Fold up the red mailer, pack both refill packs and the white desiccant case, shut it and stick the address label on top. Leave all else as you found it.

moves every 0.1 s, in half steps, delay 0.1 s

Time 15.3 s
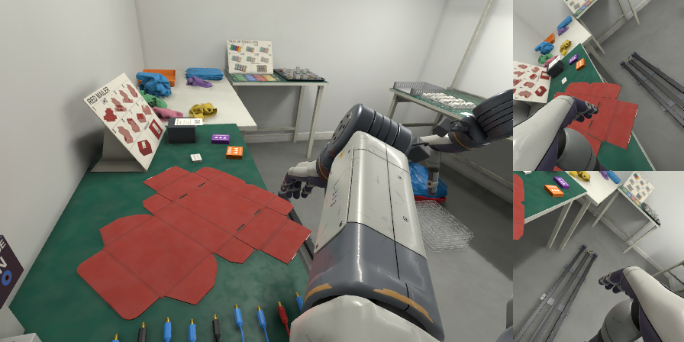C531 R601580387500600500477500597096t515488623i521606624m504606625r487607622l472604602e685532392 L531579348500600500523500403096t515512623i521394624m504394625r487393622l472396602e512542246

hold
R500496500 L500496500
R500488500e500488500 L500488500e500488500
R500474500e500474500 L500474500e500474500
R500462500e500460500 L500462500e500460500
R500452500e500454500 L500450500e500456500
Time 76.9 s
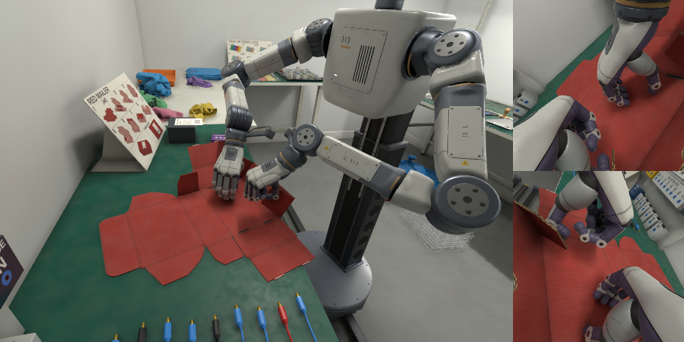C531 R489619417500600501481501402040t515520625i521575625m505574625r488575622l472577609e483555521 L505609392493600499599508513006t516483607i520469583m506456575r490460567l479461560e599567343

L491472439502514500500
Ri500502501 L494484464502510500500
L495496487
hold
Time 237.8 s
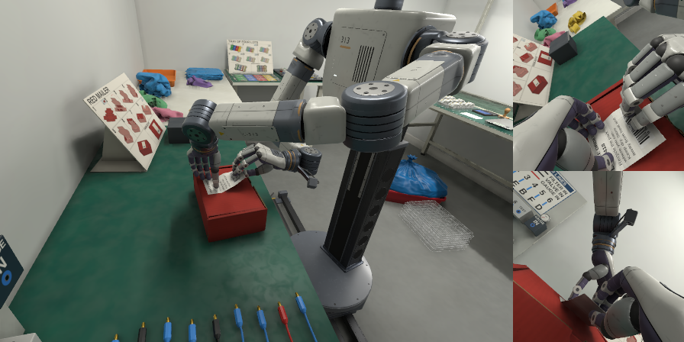C531 R493597409415551486453415475000t515540623i522555625m504554624r488549621l472553609e521593502 L476600404513599494532490406035t515479624i521428625m504430624r487427622l473425609e548533355

R498498500502502491500t500489500i500510500m500509500r500513500l500511500 Lm500495503
R498498498504500491500t500487501m500508501r500510500l500509500e495498497 Lm500494503
R498498498504500491500t499489501r500510500l500508500
R500498500t499492501l500505500 Lm499493503
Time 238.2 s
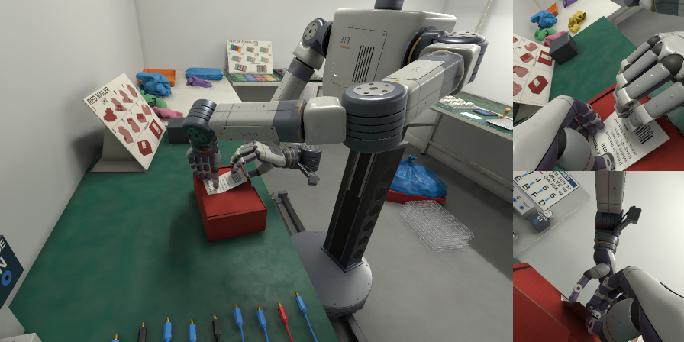C531 R492597409418555487449418473020t516529624i522564625m504563625r488561621l472563609e521593502 L476600404513599494532491406035t515479624i521428625m504430624r487427622l473425609e548533355

Ri499500500
Rt499498500
Lm499492503
Rt498501499
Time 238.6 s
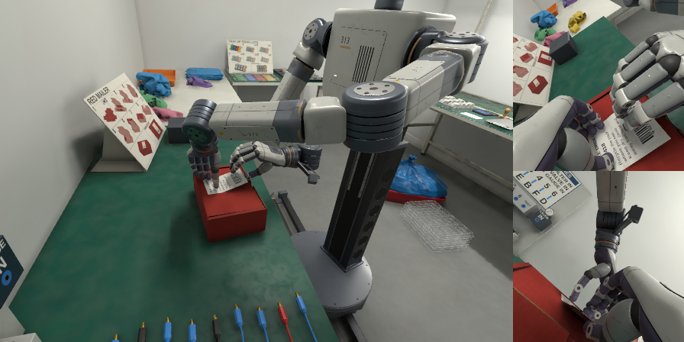C531 R492596409419557488448419473025t516524625i521564625m504564625r488565621l472567609e521593502 L476600404513599494532491406035t515479624i521428625m504429625r487427622l473425609e548533355

R500500500t498502499 Lm499491503
Rt498502500
R500500500501500496500t498502500 L500510498
R500502498504500491500 Lm500491503
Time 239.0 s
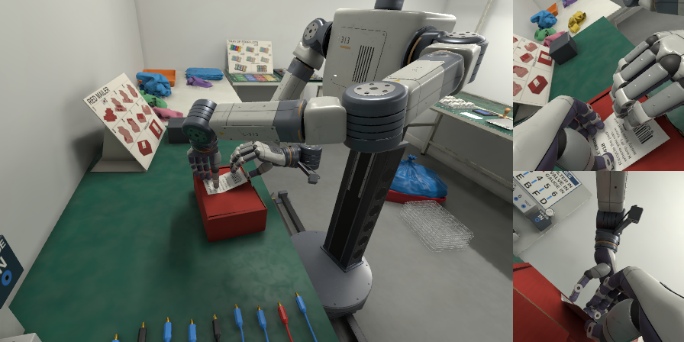C531 R493596409419557488448419473023t515526624i521564625m504564625r488565621l472567609e521593502 L476600404513599494532491406035t515479624i521428625m504429625r487427622l473425609e548533355

R502502498505502487500t498502500 Lm500490504
R504502501505502485500t499501500
R509500504505502487500t501502500
R513500505504500491500t501501500
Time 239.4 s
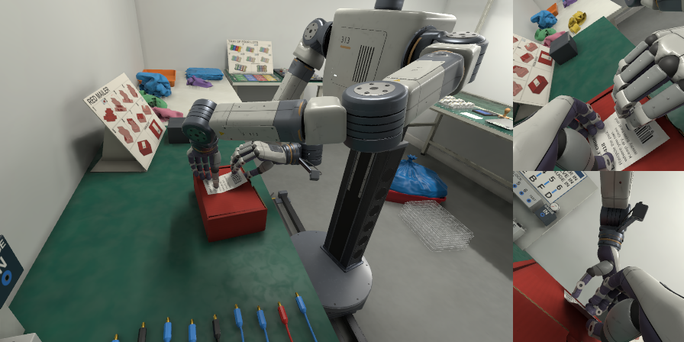C531 R494597409424565491440426471021t514529624i521564625m504564625r488565621l472567609e523593501 L476600404513599494532491406035t515479624i521428625m504429625r487427622l473425609e548533355

R522498507 L500512500498500498500m499489503
R531498510502500498500t501500500
R529498510
Lm499488504
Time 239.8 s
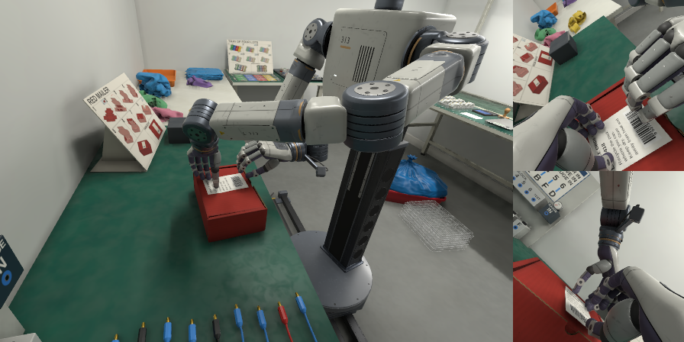C531 R499596411426566491439427470020t515529624i521564625m504564625r488565621l472567609e525594501 L476600404512599494532490406035t515479624i521428625m504429625r487427622l473425609e548533355

hold
Lm499487503
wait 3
Lm500487504
R496502501
Lm500486504
Lm499486504
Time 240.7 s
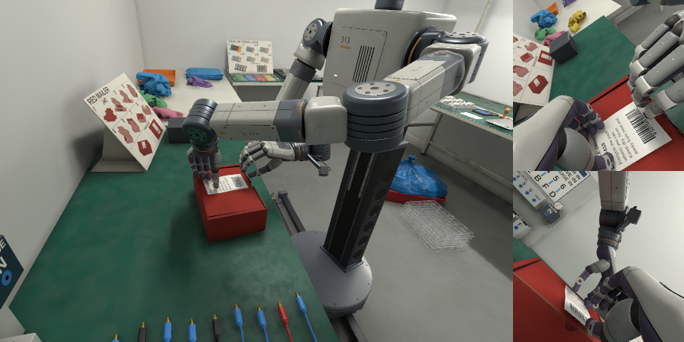C531 R500596411426566491439427470020t515529624i521564625m504564625r488565621l472567609e526594502 L476600404512599494532490406036t515479624i521428625m504429625r487427622l473425609e548533355

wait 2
R491496524499502496500e488496521 Lm499486504
R481492551498506490500e486494540 Lm499485504
R460490570490520482500e504502544
R443496568481534478500e533514530
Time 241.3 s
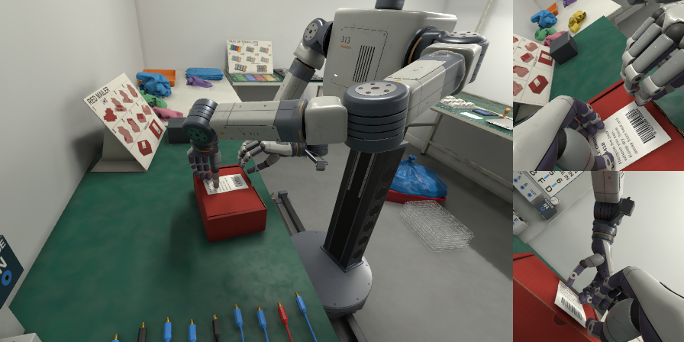C531 R498595417428569492435429472020t515529624i521564625m504564625r488565621l472567609e524594505 L476600404512599494532490406036t515479624i521428625m504428625r487427622l473425609e548533355

R433506551479538478500e536514513 L500512500
R436516534484530483500 L501512496
R453526518492518492500 L509512477
R473532508 L517512457
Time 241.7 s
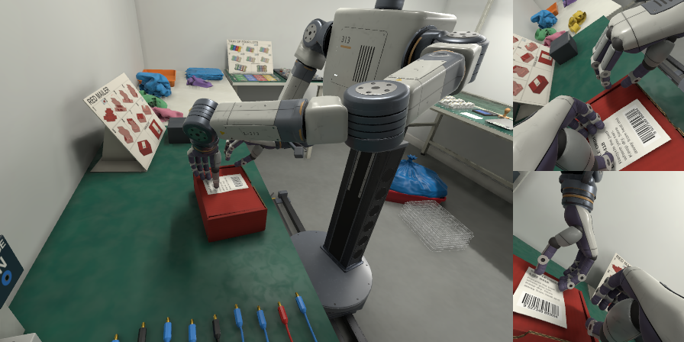C531 R486598427437578498422437497020t515529624i521564625m504564625r488565621l472567609e529596510 L477600403512599494532491406037t515479624i521428625m504425626r487427622l473425609e549533354

R492524500 L528512439
R497512497500500500500 L537516435m500496501e537498463
L551518454m500507500e540494460
Rt499495501 L559518487m501513500e541490462
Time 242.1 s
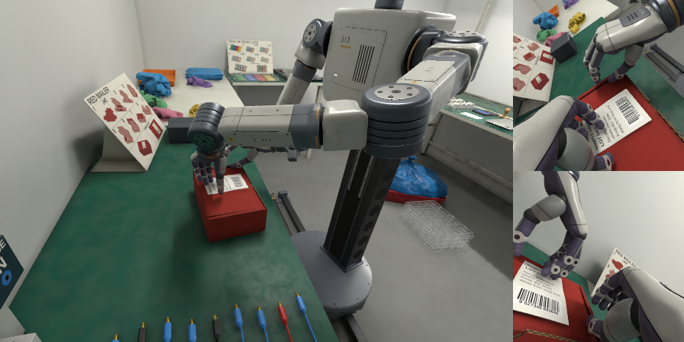C531 R485600427437577498423437498016t515533623i521564625m504564625r488565621l472567609e529596510 L482599394511599495532492406046t515479624i521428625m503408627r487427622l473425609e556532347

Rt500494502 L542518526m501516500
L517516550497500495500m501515499
Rt501492502 L498514564m501510499
L498510566m501503500
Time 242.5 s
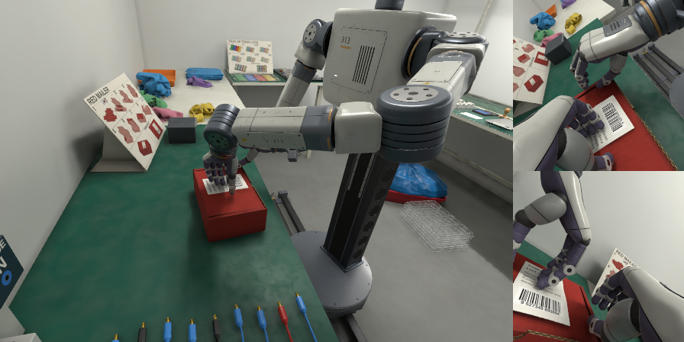C531 R485600427437577498423437498016t514533623i521564625m504564625r488565621l472567609e529596510 L487600400512599495533491406034t515479624i521428625m503431625r487427622l473425609e558532345

Rt502491502 L521508549m501498501
Rt502490502 L544506523m501496502r500499500
L550506483m500495502e536488468
Rt502490502 L539506453m500494502
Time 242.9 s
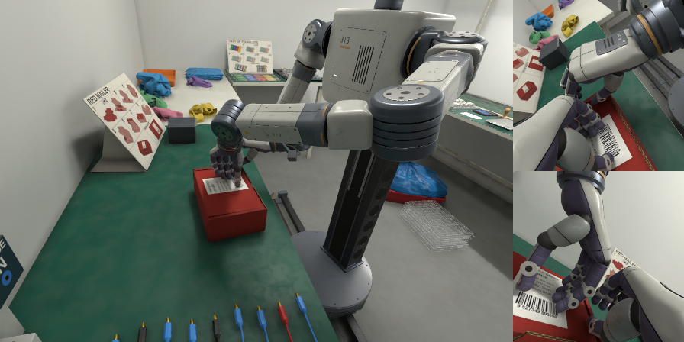C531 R485600427437578498423437498017t515532624i521564625m504564625r488565621l472567609e529596510 L492601408513599494532490406034t515479624i521428625m505432625r487427621l473425609e557532346

Rt502489502 L527506437m500495501
R498506498 L522506442m500497501
R498500498t502488502 L514496460
R500490498t502488503 L506482480m499499501
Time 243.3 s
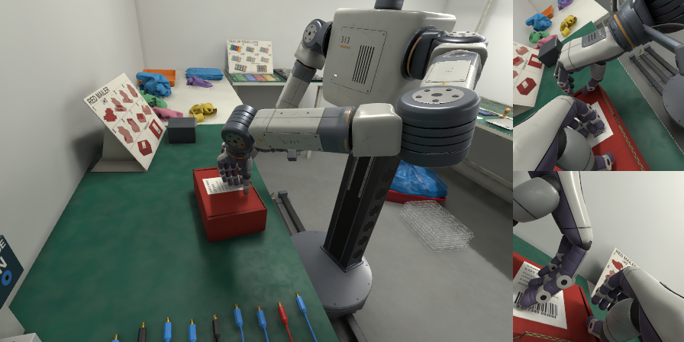C531 R485600427437577498423437498018t515532624i521564625m504564625r488565621l472567609e529596510 L497600398512599494532490406037t515479624i521428625m505426626r487427621l473425609e564531340

R502470502t501488502 L502462489m499500500
R505456505t501491502 L503450493m500502499
R505462505t499500500e507502492 L503462495
Rt499507499 L502482498
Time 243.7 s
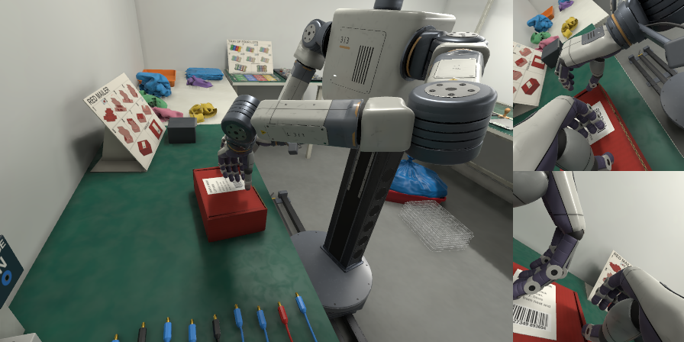C531 R485594428437578499422437498029t516520626i521564625m504564625r488565621l472567609e529596509 L497593396513599494532490406036t515479624i521428625m504427626r487427621l473425609e566528338

Rt499509498
hold
hold
hold
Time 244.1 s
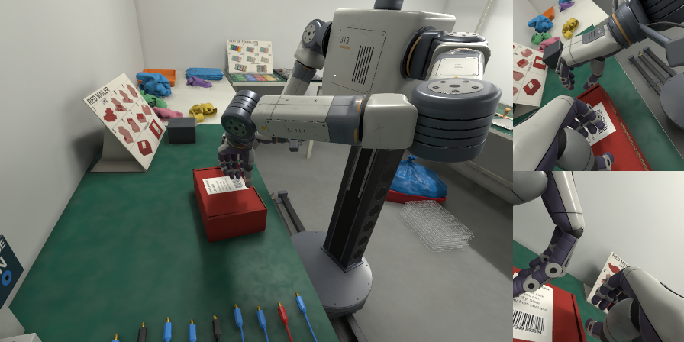C531 R485593428437578499422437498020t515529624i521564625m504564625r488565621l472567609e530596509 L497592395513599494532490406036t515479624i521428625m504427625r487427621l473425609e566527338

hold
R502498500
hold
hold
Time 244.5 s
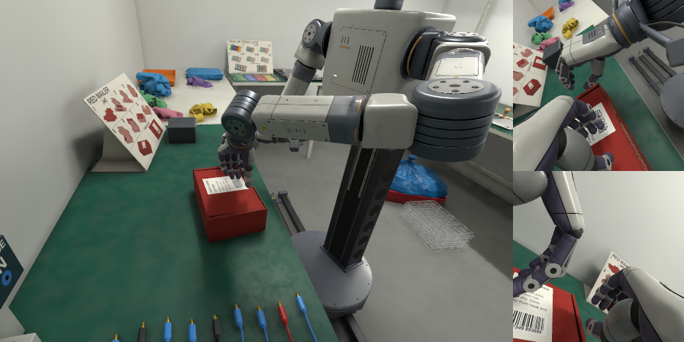C531 R486592428437578499422437498020t515529624i521564625m504564625r488565621l472567609e530596509 L497592395513599494532490406036t515479624i521428625m504427625r487427621l473425609e566527338

R502500500
hold
hold
R500486527t500488500i500513500m500513500r500512500l501511500e521506520 L508494480t500512500i500488500m500488500r500488500l500488500e512490491
R498472556t500480500i500520500m500520500r500520500l499519501e526506543 L515486458e527486482
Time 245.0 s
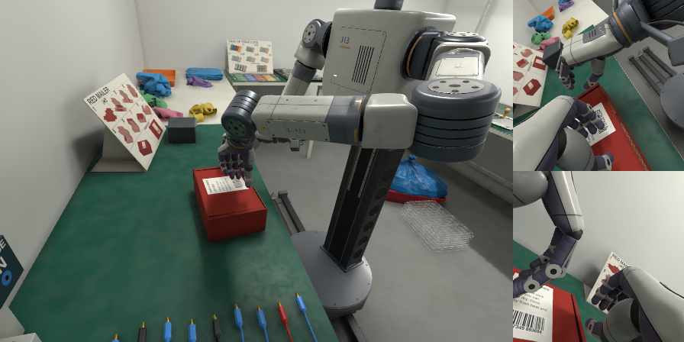C531 R486592428437578499422437498021t515529624i521565625m504564625r488566621l472568609e531597509 L498592395513599494532490406037t515479624i521427625m504427625r487426622l472424609e567526338

R496456587m500517500l500516500 L525476429e547482471
R495448597i500508500 L532470413e555486470
R495454589l501502500e510490572 L535468400e563484468
R497464568e528498551 L537468398e561484472
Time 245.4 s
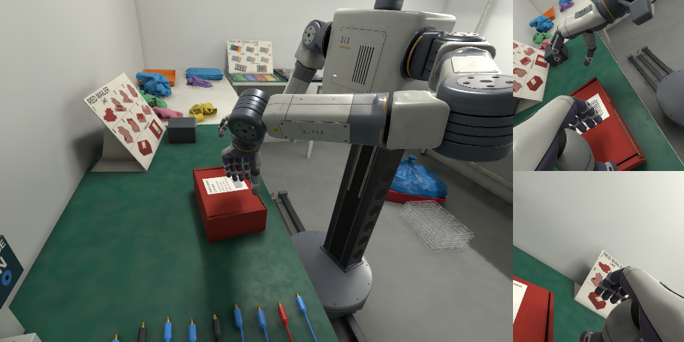C531 R485585442437578498422437497059t515510624i521584625m504583625r488584621l472586609e532596520 L502588384513599494532490406059t515490624i521416625m504416625r487415621l473413609e574524333

R500482537e526502527 L537470400e556484477
R499490515 L534470404
L527476425
L519484447
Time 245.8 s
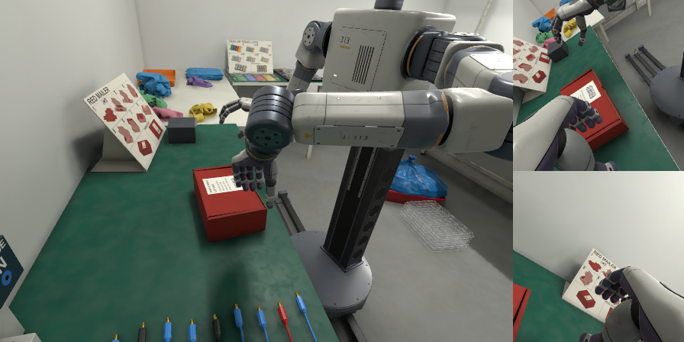C531 R485580451437578498422437497060t515509624i521584625m504584625r488585621l473587610e536596527 L509582363513599494532490406060t515491624i521416625m504415625r487415621l473413609e587521328

R500502500 L508492472
L504496489
hold
hold
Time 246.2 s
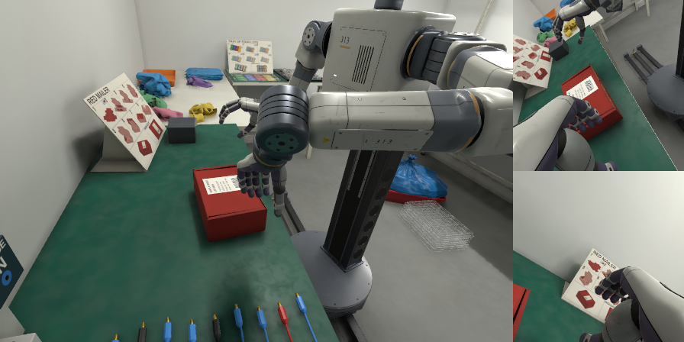C531 R485580451437578499422437498060t515509624i521584625m504584625r488585621l473586610e536596527 L511580357513599494532490406060t515491624i521416625m504415625r487415621l473413609e589521327

hold
hold
hold
hold
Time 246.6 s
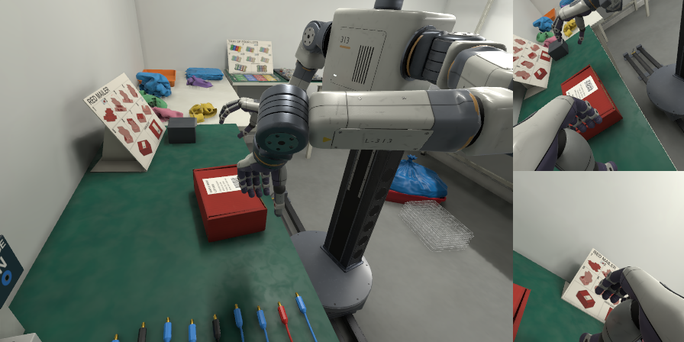C531 R485580451437578499422437498060t515509624i521584625m504584625r488585621l473586610e536596527 L511580358513599494532490406060t515491624i521416625m504415625r487415621l473413609e589521327

hold
hold
hold
hold
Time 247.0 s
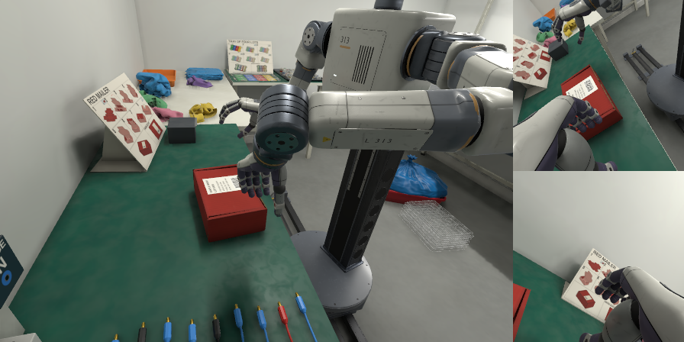C531 R485580451437578499422437498060t515509624i521584625m504584625r488585621l473586610e536596527 L511580358513599494532490406060t515491624i521416625m504415625r487415621l473413609e589521327

done
